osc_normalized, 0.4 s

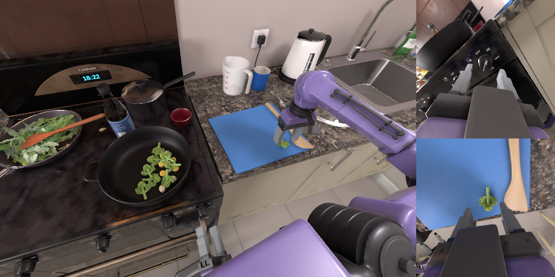R 363 -459 968, 0 1 -100, -20 -98 -1, 61. L 238 -90 848, 99 -17 0, -11 -63 -77, 56. Base. Head -26 50. Camera 119 -34 1445, 58 -28 -77, -44 -90 0

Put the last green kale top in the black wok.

[0.003, 0.000, 0.000, 0.001, 0.009, -0.007, -0.30, 0.000, 0.000, 0.000, 0.000, 0.000, 0.000, -0.19, 0.000, 0.000, 0.000, 0.000, 0.000]
